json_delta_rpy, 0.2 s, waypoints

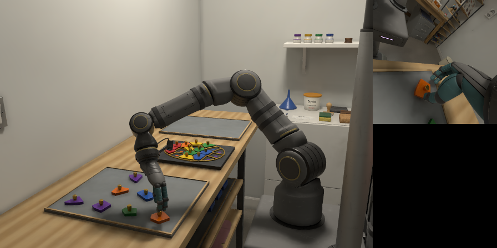R 404 179 55, 0 0 -100, -64 77 0, 33, tips 12 16 105, 20 62 105, 6 62 105. Base. Camera 37 919 512, 34 -90 -28, -94 -35 -2

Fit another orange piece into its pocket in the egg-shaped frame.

{"arm": {"position": {"x": -1.8, "y": 1.5, "z": -4.5}, "rotation": {"roll": 0.3, "pitch": 0.1, "yaw": 0.6}, "thumb": {"thumb_x": 0.2, "thumb_y": 0.3, "thumb_z": -0.4}, "index": {"index_x": 0.0, "index_y": 0.1, "index_z": 0.0}, "middle": {"middle_x": 0.0, "middle_y": 0.2, "middle_z": 0.1}}, "base": {"forward": 0.0, "left": 0.2, "turn_left": 0.0}}
